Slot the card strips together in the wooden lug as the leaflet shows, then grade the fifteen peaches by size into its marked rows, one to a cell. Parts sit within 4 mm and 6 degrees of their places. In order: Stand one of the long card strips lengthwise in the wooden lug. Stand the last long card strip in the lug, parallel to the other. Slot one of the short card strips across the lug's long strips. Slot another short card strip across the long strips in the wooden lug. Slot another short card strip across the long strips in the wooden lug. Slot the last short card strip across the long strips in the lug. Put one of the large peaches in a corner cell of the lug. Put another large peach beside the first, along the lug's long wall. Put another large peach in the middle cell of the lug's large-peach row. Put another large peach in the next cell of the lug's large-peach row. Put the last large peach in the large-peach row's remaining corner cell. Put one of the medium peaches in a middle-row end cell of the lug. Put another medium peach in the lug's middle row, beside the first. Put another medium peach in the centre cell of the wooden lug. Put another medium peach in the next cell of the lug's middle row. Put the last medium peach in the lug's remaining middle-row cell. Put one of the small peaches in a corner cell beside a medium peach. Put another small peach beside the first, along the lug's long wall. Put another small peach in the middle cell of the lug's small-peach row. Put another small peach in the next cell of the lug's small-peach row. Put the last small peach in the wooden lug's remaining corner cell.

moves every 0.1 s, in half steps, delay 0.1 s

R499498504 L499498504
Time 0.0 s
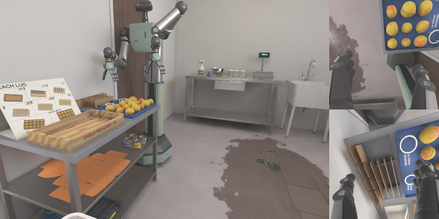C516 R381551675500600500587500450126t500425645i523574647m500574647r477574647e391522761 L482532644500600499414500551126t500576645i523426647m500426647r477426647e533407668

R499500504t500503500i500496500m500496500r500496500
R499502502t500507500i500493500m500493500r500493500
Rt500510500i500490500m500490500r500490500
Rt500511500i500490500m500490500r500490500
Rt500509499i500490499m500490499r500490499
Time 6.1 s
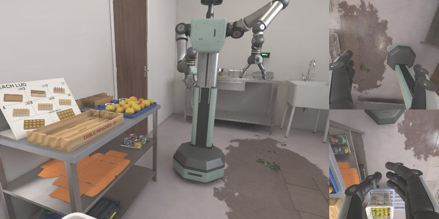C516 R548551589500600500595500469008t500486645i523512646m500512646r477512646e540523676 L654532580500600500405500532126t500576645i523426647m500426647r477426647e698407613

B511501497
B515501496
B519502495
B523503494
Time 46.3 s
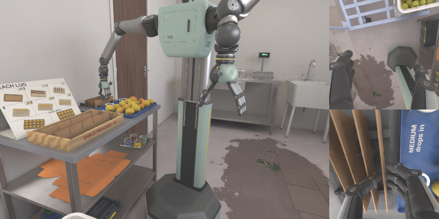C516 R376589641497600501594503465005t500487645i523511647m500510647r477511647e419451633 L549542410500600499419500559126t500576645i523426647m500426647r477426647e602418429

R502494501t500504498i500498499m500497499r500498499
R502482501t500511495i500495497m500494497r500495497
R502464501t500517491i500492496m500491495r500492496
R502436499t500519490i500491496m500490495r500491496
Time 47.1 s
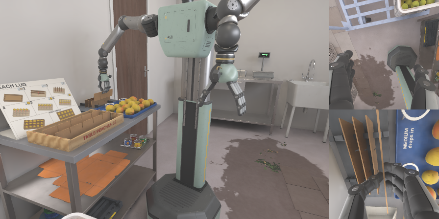C516 R376570638496600502595504469000t500492645i523507646m500507647r477507646e428438640 L550542410500600499419500559126t500576645i523426647m500426647r477426647e602418429

R500484407501476498500
R500498399503472497500
R501500395503472497500
R503500395501474496500
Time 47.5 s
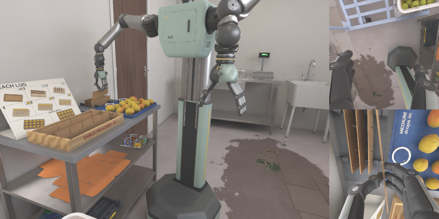C516 R376567618498600503599503487000t500491645i523506646m500507647r477507646e424439636 L549542410500600499419500559126t500576645i523426647m500426647r477426647e602418429

R503500395501472496500
R502500397503472497500
R502500397502472499500
R501500395502472499500
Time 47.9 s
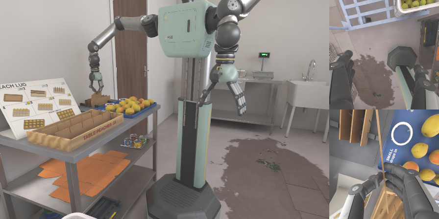C516 R376567597499600504600500506000t500491645i523506646m500507647r477507646e418444632 L549542410500600499419500559126t500576645i523426647m500426647r477426647e602418429

R501500395501472496500
R501500395501472496500
R502500399502474499500
R503500395502474499500
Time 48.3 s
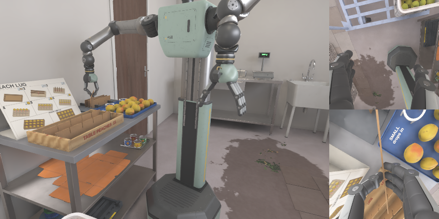C516 R375567571500600505595498530000t500491645i523506646m500507647r477507646e408457619 L549542410500600499419500559126t500576645i523426647m500426647r477426647e602418429

R502498397503472497500
R501500395503472497500e464548416
R501500395502472499500
R501498395502472499500
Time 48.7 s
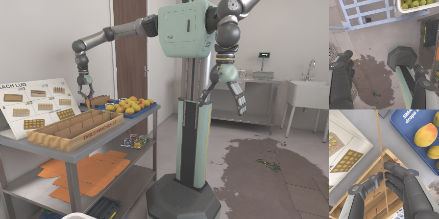C516 R375567548501600507587495549000t500491645i523506646m500507647r477507646e400468602 L549542410500600499419500559126t500576645i523426647m500426647r477426647e602418429

R504500398503472497500e477524401
R502500397502472499500e479504397
R501498395502472499500e484494388
R502500397502474499500e491484386
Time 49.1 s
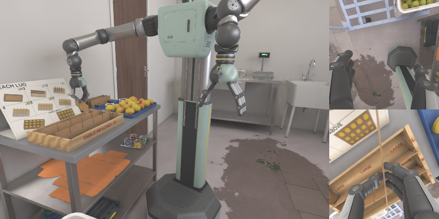C516 R375567527501600509576493565000t500491645i523506646m500507647r477507646e396470586 L549542410500600499419500559126t500576645i523426647m500426647r477426647e602418429

R503498395501474498500e497476379
R500498397501472498500e507474378
R500498397501472498500e516474368
R500498397502472499500e532478364
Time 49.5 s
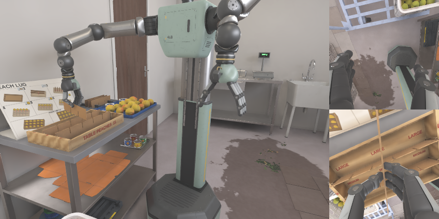C516 R375567501501599511558490581000t500491645i523506646m500507647r477507646e397464553 L549542410500600499419500559126t500576645i523426647m500426647r477426647e602418429

R500498399502472501500e544494371
R501498409500476500500e549508385
R500500428501480498500
R500508452500486500500
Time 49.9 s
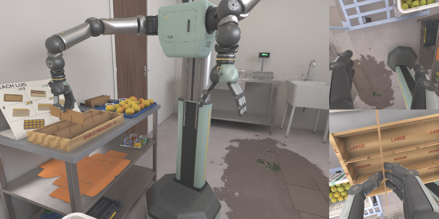C516 R375567482500599513543488589000t500491645i523506646m500507647r477507646e404464533 L550542410500600500419500559126t500576645i523426647m500426647r477426647e602418429

R502514478500492500500
R501508496
R501502502
hold
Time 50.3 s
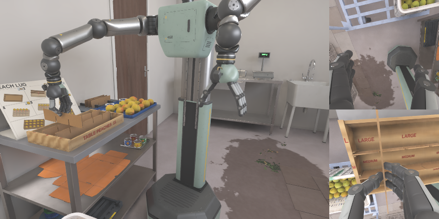C516 R375569474500599514536487592000t500491645i523506646m500507647r477507646e411467522 L550542410500600500419500559126t500576645i523426647m500426647r477426647e602418429

hold
hold
hold
R503498505
R502498507
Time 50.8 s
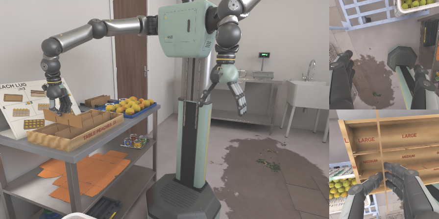C516 R375570474500599514536487592000t500491645i523506646m500507647r477507646e411467523 L550542410500600500419500559126t500576645i523426647m500426647r477426647e602418429

hold
hold
hold
R503506505495500503500
R505514505493500504500
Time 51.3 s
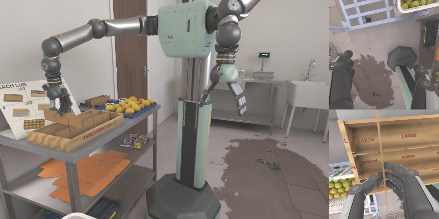C516 R375570475500599513536488592000t500491645i523506646m500507647r477507646e410467523 L550542410500600500419500559126t500576645i523426647m500426647r477426647e602418429

R502522507493500502500
R501530504
R501530504499500502500
R501522502
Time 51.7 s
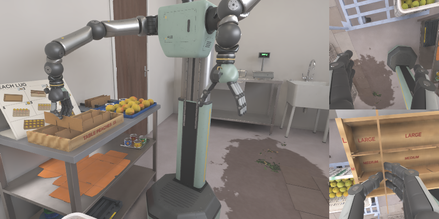C516 R375576475498600509536492593000t500492645i523506646m500507647r477507646e409470526 L550542410500600499419500559126t500576645i523426647m500426647r477426647e602418429

R502510501t500517491m500488494
R506504502
R503502503499500498500
R498504506497500495500
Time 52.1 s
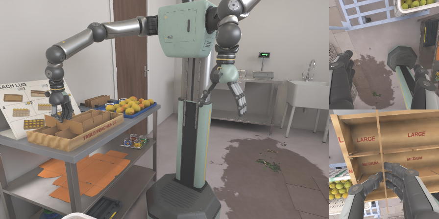C516 R376578475498600509536492593000t500491645i523506646m500506647r477507646e410472526 L550542410500600500419500559126t500576645i523426647m500426647r477426647e602418429

R497506505498500493500
R497510505497500495500
R499518504
R500526506
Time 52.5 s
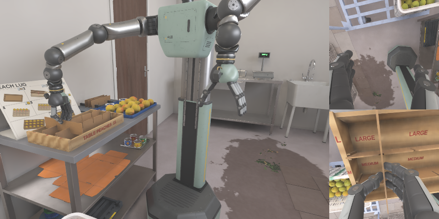C516 R375581475502600508536492593000t500491645i523506646m500506647r477507646e411474524 L550542410500600500419500559126t500576645i523426647m500426647r477426647e602418429

R500530506
R501526504500500500500
R501520504
R499512502
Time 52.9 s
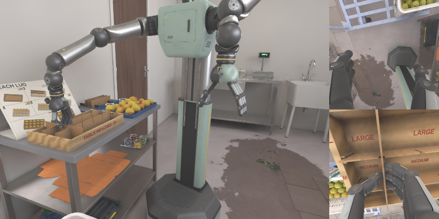C516 R375587475502600508536492593000t500491645i523506646m500506647r477507646e414479522 L550542410500600500419500559126t500576645i523426647m500426647r477426647e602418429

hold
hold
R502498507
hold
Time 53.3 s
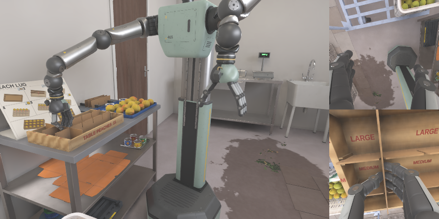C516 R374588475502600508536492593000t500492644i523506646m500506646r477507646e416481520 L550542410500600500419500559126t500576645i523426647m500426647r477426647e602418429

hold
Rt500513494i500493497m500491496r500493497
Rt500504498i500497499m500497499r500498499
Rt500499500i500501500m500501500r500501500
hold
Ri500501500m500501500r500501500
Rt500499500i500501500m500501500r500501500
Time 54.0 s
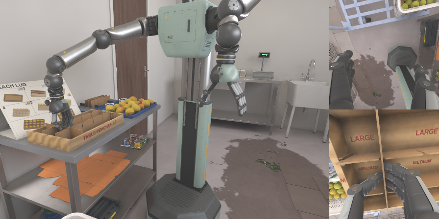C516 R374588475502600508536492593001t500490645i523508647m500508647r477509646e416481520 L550542410500600500419500559126t500576645i523426647m500426647r477426647e602418429

Rt500497500i500503500m500503500r500503500
Rt500494500i500506500m500506500r500505500
R503498505
Rt500497500
hold
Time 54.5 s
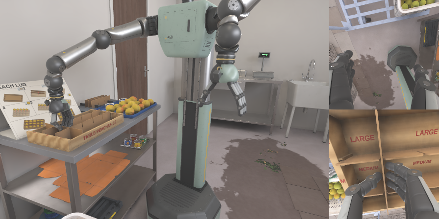C516 R374588475502600508536492593011t500485645i523513647m500513647r477513646e416481520 L550542410500600500419500559126t500576645i523426647m500426647r477426647e602418429

hold
R503494505
R503480505
R504462507
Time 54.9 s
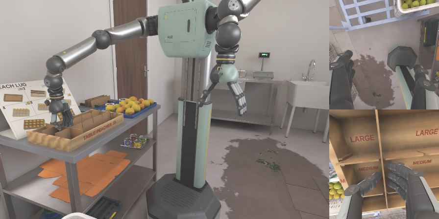C516 R374588475502600508536492593012t500484645i523514647m500514647r477514647e415479521 L550542410500600500419500559126t500576645i523426647m500426647r477426647e602418429

R504444516500502500500
R503436530500506500500t500501500i500498500m500498500r500499500
R502456556498514499500t500503499i500498499m500497499
R499480582498522499500t500501500i500499500m500498500
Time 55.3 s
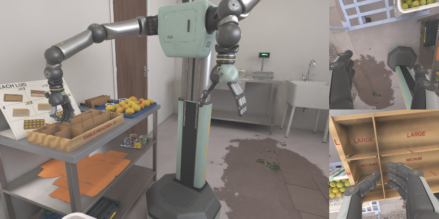C516 R374576479501600507539493592011t500485645i523513647m500514647r477514647e404469535 L550542410500600500419500559126t500576645i523426647m500426647r477426647e602418429

R498496601500526500500t500501500r500499500
R498500609500528500500
R499500614499528502500
R500500612498528501500
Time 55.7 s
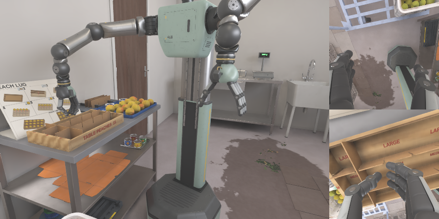C516 R374575498502600507555494583009t500486645i523513647m500512647r477513646e397467554 L549542410500600500419500559126t500576645i523426647m500426647r477426647e602418429

R500500610498530499500
R497500613500530500500
R498500611499528502500
R498500611499528502500
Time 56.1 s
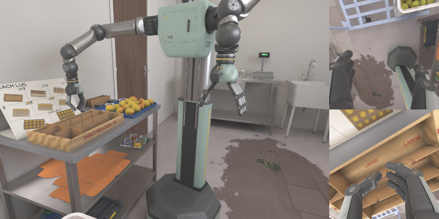C516 R373576526502600505574496567009t500486645i523513647m500512647r477512646e396465584 L550542410500600500419500559126t500576645i523426647m500426647r477426647e602418429

R500500612499528502500
R500500612499530502500
R500500612499530502500
R498498609498528501500
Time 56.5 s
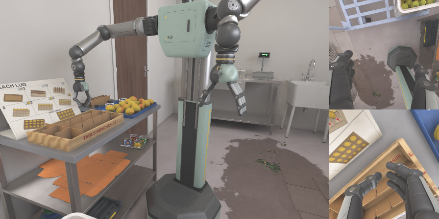C516 R372576547501600504586497552009t500486645i523513647m500512647r477512646e399464600 L549542410500600499419500559126t500576645i523426647m500426647r477426647e602418429

R498498611498528501500
R498500611499528502500
R500500610499528502500
R500500610499530504500
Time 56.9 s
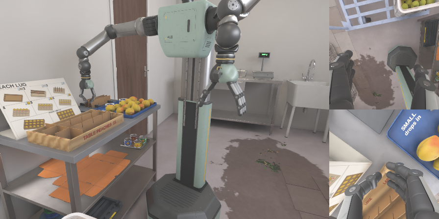C516 R371577574500600503596499529009t500486645i523513647m500512647r477512646e409459621 L549542410500600499419500559126t500576645i523426647m500426647r477426647e602418429

R500498610499530504500e540486554
R498498611499528502500e541490550 Le498500499
R498498611499528502500
R498500609499528504500
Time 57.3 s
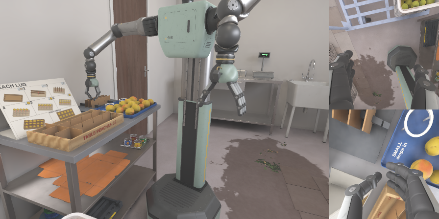C516 R370577599499600502600501507009t500486645i523513647m500512647r477512646e418455632 L549542410500600499419500559126t500576645i523426647m500426647r477426647e602418429

R500500612499528504500
R500498612499528502500
R499498607499528502500e524496525
R499498607499528504500e524502519
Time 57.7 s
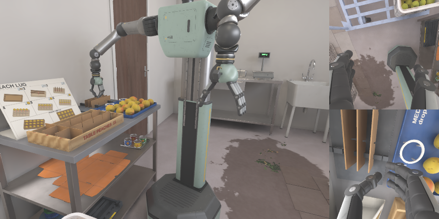C516 R369577623498600502599502485009t500486645i523513647m500512647r477512646e424453638 L549542410500600499419500559126t500576645i523426647m500426647r477426647e602418429

R499498597499526504500e517498515
R501500583499522502500e510502511
R501510552499514502500
R502518525500506500500
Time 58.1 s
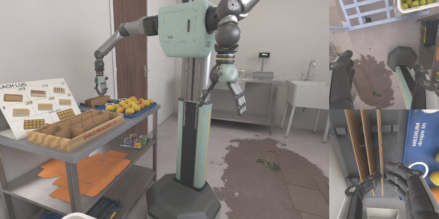C516 R369578643497600501594504467009t500486645i523513647m500512647r477512646e427454640 L549542410500600499419500559126t500576645i523426647m500426647r477426647e602418429

R502512509500502500500
hold
hold
R504498501
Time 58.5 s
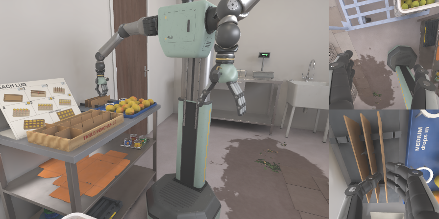C516 R368581645497600501594503466009t500486645i523513647m500512647r477512646e426455640 L549542410500600499419500559126t500576645i523426647m500426647r477426647e602418429

R504500501
R501508498
R499518498
R499522498
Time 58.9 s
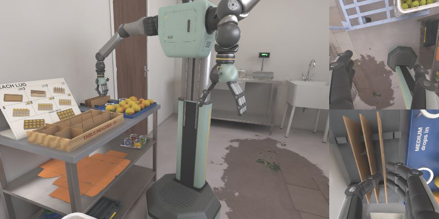C516 R369582645497600501594504465009t500486645i523513647m500512647r477512646e425455639 L549542410500600499419500559126t500576645i523426647m500426647r477426647e602418429

R501524498
R502524501e478506480
R504520501e480502480
R504510501
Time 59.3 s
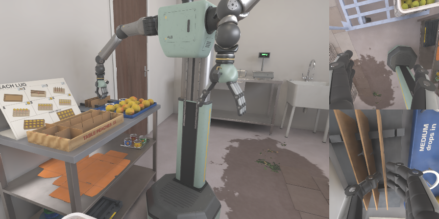C516 R368588644497600501594503466009t500486645i523513647m500512647r477512646e420457635 L549542410500600499419500559126t500576645i523426647m500426647r477426647e602418428

hold
hold
Rt500501500i500498500m500497500r500499500
Rt500505500i500494500m500494500r500495500
hold
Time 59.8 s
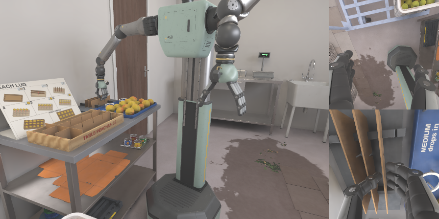C516 R368589644497600501594504466007t500486645i523512647m500511647r477512646e420458634 L549542410500600499419500559126t500576645i523426647m500426647r477426647e602418429

Rt500505500i500494499m500494499r500495500
R502496499t500505500i500495499m500498499r500495500
R502480499t500504498i500498499m500497498r500499499
R502460501t500511495i500495498m500493497r500496498
